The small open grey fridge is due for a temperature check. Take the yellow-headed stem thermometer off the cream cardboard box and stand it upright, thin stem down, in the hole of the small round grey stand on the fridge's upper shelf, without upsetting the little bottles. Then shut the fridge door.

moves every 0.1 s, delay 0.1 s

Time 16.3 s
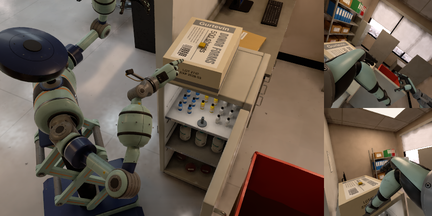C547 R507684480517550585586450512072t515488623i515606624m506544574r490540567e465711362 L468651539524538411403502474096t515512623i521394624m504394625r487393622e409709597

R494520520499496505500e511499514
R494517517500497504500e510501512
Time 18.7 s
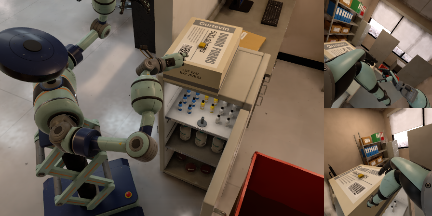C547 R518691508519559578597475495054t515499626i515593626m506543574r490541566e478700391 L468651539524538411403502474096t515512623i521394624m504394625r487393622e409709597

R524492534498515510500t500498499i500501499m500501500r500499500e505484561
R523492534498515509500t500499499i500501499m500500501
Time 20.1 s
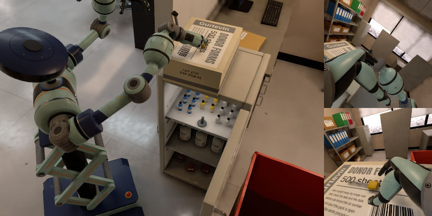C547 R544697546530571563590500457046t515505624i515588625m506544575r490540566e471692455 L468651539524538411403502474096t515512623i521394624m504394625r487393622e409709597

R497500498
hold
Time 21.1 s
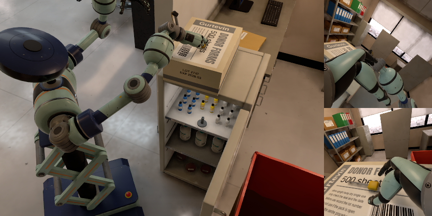C547 R544697546530571564590500457044t515506624i515586625m506544575r490540566e471692455 L468651539524538411403502474096t515512623i521394624m504394625r487393622e409709597

R508513504t500505500i500494500
R505513505t500505500i500495500
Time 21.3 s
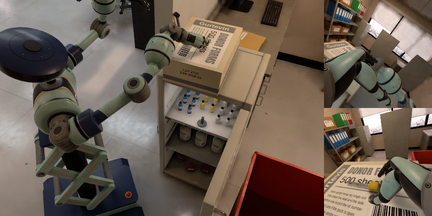C547 R547700548531571563590500457039t515509624i515582625m506544575r490540566e471693457 L468651539524538411403502474096t515512623i521394624m504394625r487393622e409709597

R501510505t500504500
R499508503t500504500
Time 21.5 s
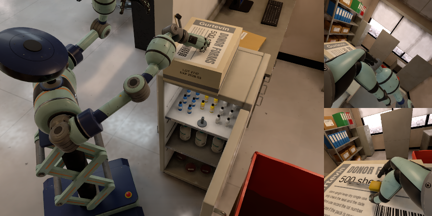C547 R549702549531571563590500457034t515512624i515579625m506544575r490540566e470695459 L468651539524538411403502474096t515512623i521394624m504394625r487393622e409709597

R497505500t499500500
Rt500504500i500494500m500500499r500501499
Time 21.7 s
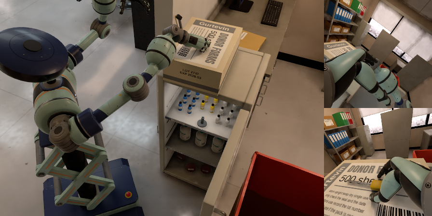C547 R549704551531571563590500457032t515514624i515578625m506544575r490540566e469696462 L468651539524538411403502474096t515512623i521394624m504394625r487393622e409709597

Rt500502500i500499500m500500499r500501500
Rt500503500i500498500
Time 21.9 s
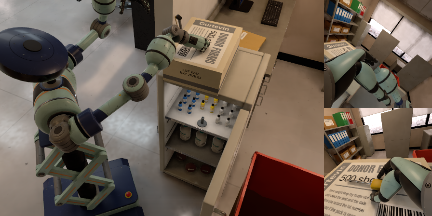C547 R549704551531571563590500457029t515515624i515575625m506544574r490540565e469696462 L468651539524538411403502474096t515512623i521394624m504394625r487393622e409709597

Rt500500501i500501500m500500501r500500501
Rt500503500i500496500
Rt500505500
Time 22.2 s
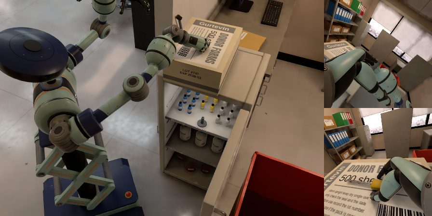C547 R549704551531571563590500457028t515517624i515575625m506544574r490541566e469696462 L468651539524538411403502474096t515512623i521394624m504394625r487393622e409709597

Rt500506500
Rt500505500i500496500
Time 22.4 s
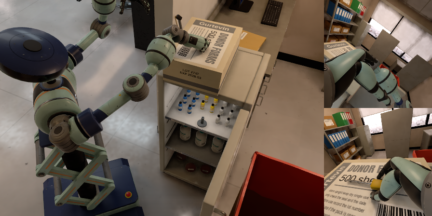C547 R549704551531571563590500457023t515520624i516572625m506543575r490541566e469696462 L468651539524538411403502474096t515512623i521394624m504394625r487393622e409709597

Rt500504500
Rt500505500i500496500
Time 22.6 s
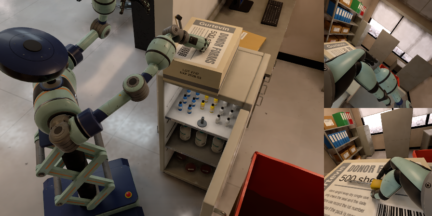C547 R549704551531571563590500457019t515523625i516571625m506543575r490541566e469696462 L468651539524538411403502474096t515512623i521394624m504394625r487393622e409709597

Rt500505500i500496500
Rt500505500
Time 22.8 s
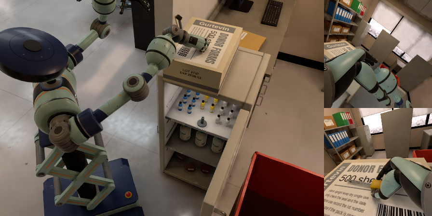C547 R549704551531571563590500457017t515525625i516569625m506543575r490541566e469696462 L468651539524538411403502474096t515512623i521394624m504394625r487393622e409709597

Rt500502499i500499499
Rt500506498i500494498m500500498r500500498
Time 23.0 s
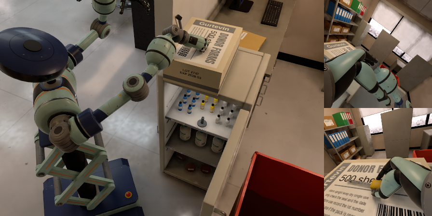C547 R549704551531571563590500457015t515526625i516569625m506543575r490541566e469696462 L468651539524538411403502474096t515512623i521394624m504394625r487393622e409709597

Rt501510497i501490497m500500497r500500497
Rt501511497i501489498m500500497r500500497
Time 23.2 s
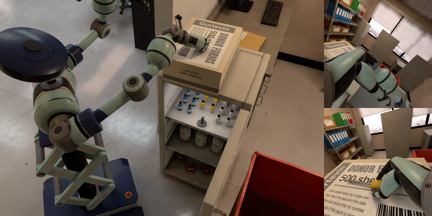C547 R549704551531571563590500457014t515527624i515568625m506544573r490541565e469696462 L468651539524538411403502474096t515512623i521394624m504394625r487393622e409709597

Ri501490498m500500497r500500497
Rm500500497r500500497
